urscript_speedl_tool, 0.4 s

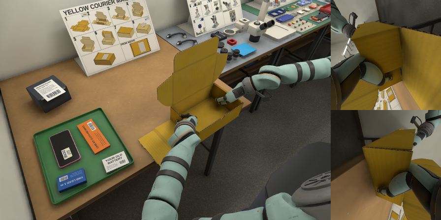R 231 621 660, -37 73 57, -81 4 -58, 12, tips 12 26 105, 17 51 105, 4 50 105. L 54 609 532, -47 55 69, -82 1 -57, 0, tips 12 -33 103, 18 -42 105, 3 -42 104. Base. Camera 647, 0 72 69, 100 0 0

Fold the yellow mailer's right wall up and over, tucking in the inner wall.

speedl(in_tool([0.001, 0.001, 0.001, 0.00, -0.01, -0.01]), a=5) # right
rq_move(223) # right
set_thumb([0.002, -0.005, -0.002]) # right
set_index([0.000, 0.011, 0.000]) # right
set_middle([0.000, 0.012, 0.000]) # right
speedl(in_tool([0.004, -0.001, 0.003, 0.00, 0.00, 0.00]), a=5) # left
rq_move(255) # left
set_thumb([-0.008, 0.041, 0.033]) # left
set_index([0.005, -0.031, 0.021]) # left
set_middle([-0.004, -0.018, 0.014]) # left
set_base([0.000, 0.000, 0.000])
